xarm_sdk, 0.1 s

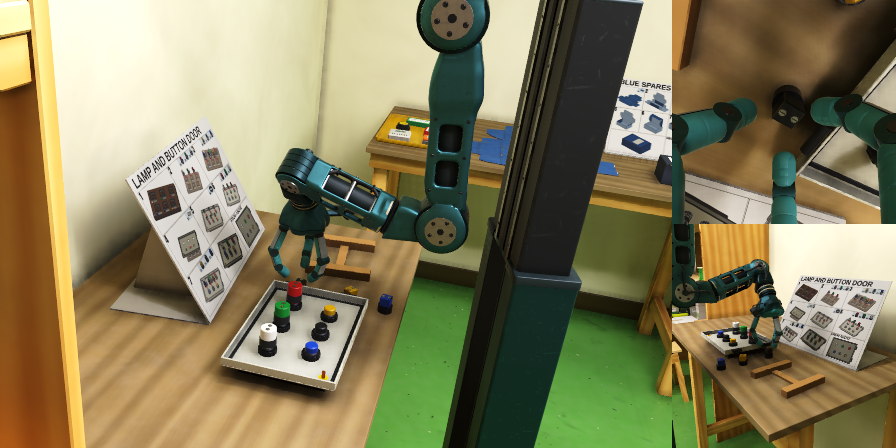R 285 -109 57, 0 0 -100, 21 98 0, 44, tips 0 -31 152, 26 15 153, -26 15 152. Base. Camera 244 1059 696, -2 -91 -42, -100 -3 9
arm.set_servo_cartesian([285.0, -108.6, 57.5, 180.0, 0.0, 167.9])
arm.set_gripper_position(255)
arm.move_thumb(0.0, -30.6, 152.1)
arm.move_index(26.4, 15.3, 152.6)
arm.move_middle(-26.2, 15.1, 152.5)
base.move(0.0, 0.0, 0.0)

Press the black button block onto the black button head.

arm.set_servo_cartesian([283.5, -110.0, 42.4, 180.0, 0.0, 167.4])
arm.set_gripper_position(256)
arm.move_thumb(0.0, -30.8, 152.2)
arm.move_index(26.7, 15.4, 152.6)
arm.move_middle(-26.5, 15.3, 152.5)
